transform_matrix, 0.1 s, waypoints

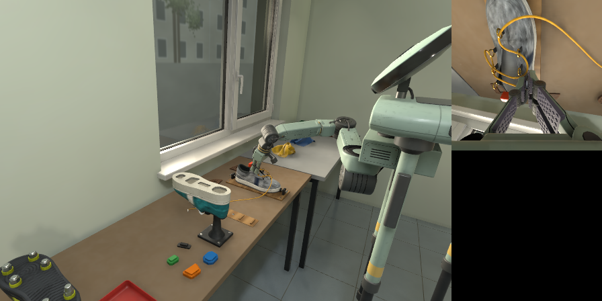R 712 -152 889, 35 -24 -90, 12 97 -21, 4. Base. Camera 157 1003 1439, 51 -79 -33, -83 -55 3
matrix: -0.928 0.116 0.353 0.712 0.030 0.970 -0.241 -0.152 -0.371 -0.214 -0.904 0.889; gripper: 0.004
base: 0.000 0.000 0.000

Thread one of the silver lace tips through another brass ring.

matrix: -0.917 0.202 0.344 0.718 0.135 0.969 -0.208 -0.122 -0.375 -0.144 -0.916 0.910; gripper: 0.000
base: 0.000 0.000 0.001
